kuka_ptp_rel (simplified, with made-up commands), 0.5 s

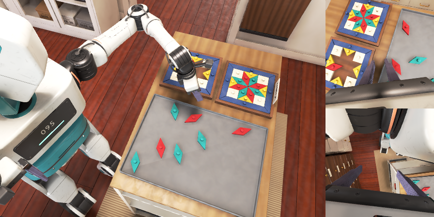R joints 123 51 -70 135 -41 104 -85, 213 -181 226, 0 0 -100, 0 100 0, 128. L joints 89 90 -79 118 -106 91 68, 411 490 89, 28 25 -93, 65 -76 -1, 36. Torso joints 313. Base. Camera 599 -67 936, -28 42 -86, 83 56 1

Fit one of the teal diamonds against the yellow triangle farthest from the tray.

L: PTP_REL {A1 1.94, A2 -19.77, A3 -4.17, A4 -6.14, A5 -2.54, A6 2.70, A7 12.90}
